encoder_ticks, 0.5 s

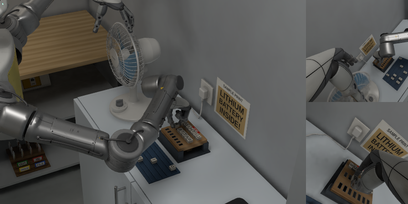R joints 65 27 -53 82 -136 74 -138, 685 35 893, -1 -1 -100, 95 32 -1, 5, tips 16 35 134, 17 65 136, 7 48 68, -11 46 60. L joints 103 68 -52 119 -89 101 -107, 465 145 1248, 0 0 -100, -100 0 0, 104, tips 9 10 133, 25 -112 135, 6 -113 135, -11 -113 131. Torso joints 698. Base. Camera 355 -1420 1990, 13 82 -56, 99 -16 1
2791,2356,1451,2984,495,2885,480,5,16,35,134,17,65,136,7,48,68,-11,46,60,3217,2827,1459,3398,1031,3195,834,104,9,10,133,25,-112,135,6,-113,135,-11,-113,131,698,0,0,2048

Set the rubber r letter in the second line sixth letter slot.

2795,2334,1446,2948,482,2864,476,0,18,53,128,20,48,129,7,48,67,-11,46,60,3216,2828,1460,3398,1031,3194,834,104,9,10,133,25,-112,135,6,-113,135,-11,-113,131,698,0,0,2048
